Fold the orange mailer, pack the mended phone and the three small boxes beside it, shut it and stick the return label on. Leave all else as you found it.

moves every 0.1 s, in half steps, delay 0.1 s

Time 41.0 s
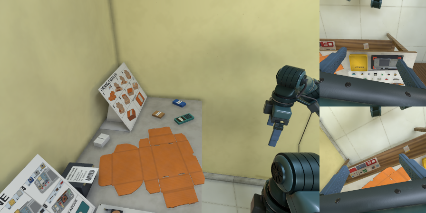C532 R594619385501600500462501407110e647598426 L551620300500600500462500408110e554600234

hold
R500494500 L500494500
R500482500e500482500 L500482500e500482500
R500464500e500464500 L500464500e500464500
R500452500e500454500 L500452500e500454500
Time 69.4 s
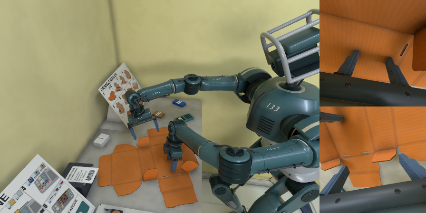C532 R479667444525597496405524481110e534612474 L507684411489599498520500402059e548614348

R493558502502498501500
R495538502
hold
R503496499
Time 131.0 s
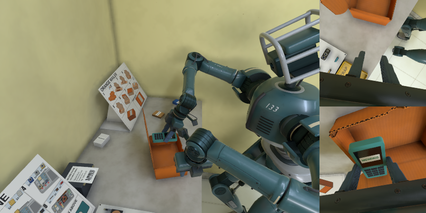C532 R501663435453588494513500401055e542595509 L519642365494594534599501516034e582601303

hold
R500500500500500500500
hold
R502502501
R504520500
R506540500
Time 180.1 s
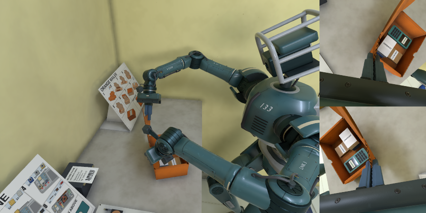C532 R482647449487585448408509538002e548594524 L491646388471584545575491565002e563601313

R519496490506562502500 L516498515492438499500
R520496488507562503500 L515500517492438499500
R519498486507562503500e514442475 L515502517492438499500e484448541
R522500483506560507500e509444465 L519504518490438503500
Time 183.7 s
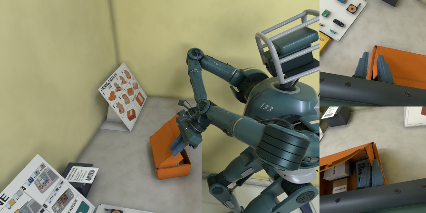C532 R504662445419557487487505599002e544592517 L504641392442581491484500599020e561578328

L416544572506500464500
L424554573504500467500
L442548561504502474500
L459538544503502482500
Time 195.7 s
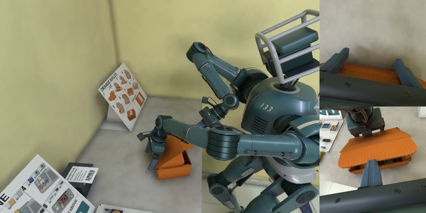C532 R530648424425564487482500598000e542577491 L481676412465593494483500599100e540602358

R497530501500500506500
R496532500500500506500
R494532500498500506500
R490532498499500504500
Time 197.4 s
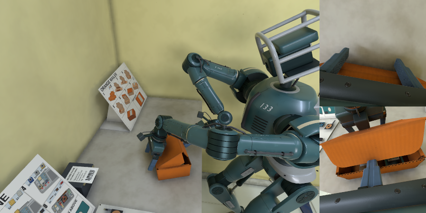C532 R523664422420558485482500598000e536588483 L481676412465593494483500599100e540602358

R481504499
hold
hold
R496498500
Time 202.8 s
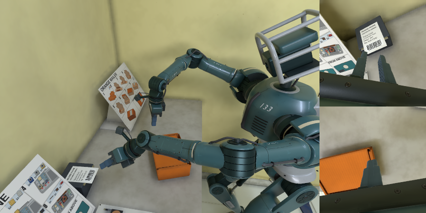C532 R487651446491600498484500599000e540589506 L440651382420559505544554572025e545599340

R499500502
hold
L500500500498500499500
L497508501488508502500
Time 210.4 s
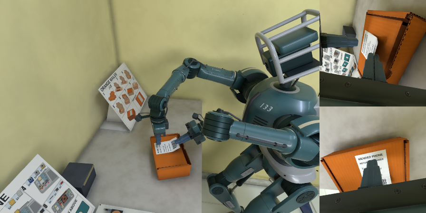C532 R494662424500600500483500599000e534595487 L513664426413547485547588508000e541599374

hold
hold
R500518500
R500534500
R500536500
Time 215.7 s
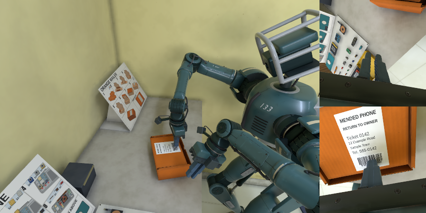C532 R515669428500600500483500599000e536592496 L521647366448585491584553514010e579593302

R502502501
R502492501
R502482501
R500474500
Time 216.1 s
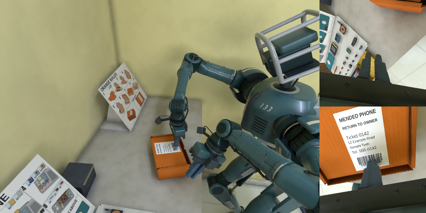C532 R515668428500600500483500599000e536591497 L521647366448585491584553514010e579593302

R498480499
hold
R500498500
hold
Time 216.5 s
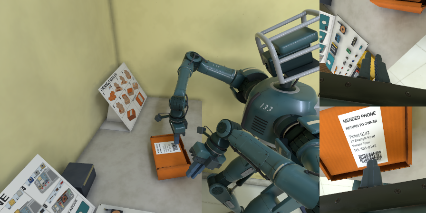C532 R515665428500600500483500599000e537590497 L521647366448585491584553514010e579593302

hold
R500472500500500500540e507480498 L500480500500500500540
R502444507500500500540 L503462499500500500540
R505428536500500500540 L518456492500500500540
R507428569500500500540 L534466485500500500540
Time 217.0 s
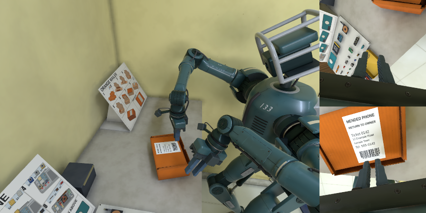C532 R516656431500600500483500599021e540585500 L522641365448585491584553514031e582592302

R509430592500500500540 L537484482500498500538
R513438598500500500540 L534500485
R510452584 L521506491
R506466561
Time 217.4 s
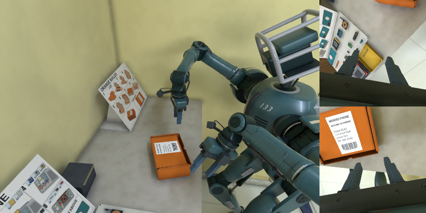C532 R517643448499600500483500599053e547582515 L529639362448585491583553515063e587593299

R505482532
hold
R500500500
hold
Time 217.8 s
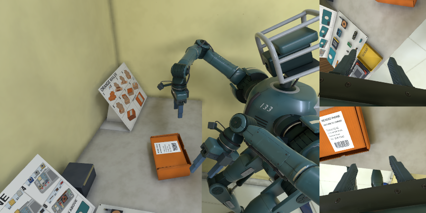C532 R518640454500600500483500599070e552582521 L529639362448585491583553515069e587593298

hold
hold
hold
hold
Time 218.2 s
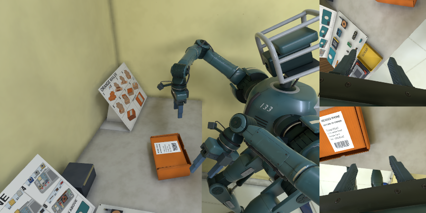C532 R518640454500600500483500599070e551582521 L529639362448585491584553515069e587593298

hold
hold
hold
hold
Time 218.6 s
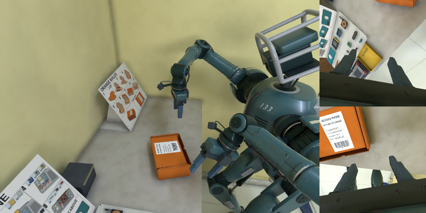C532 R518640454500600500483500599070e551582521 L529639362448585491584553515069e587593298

done
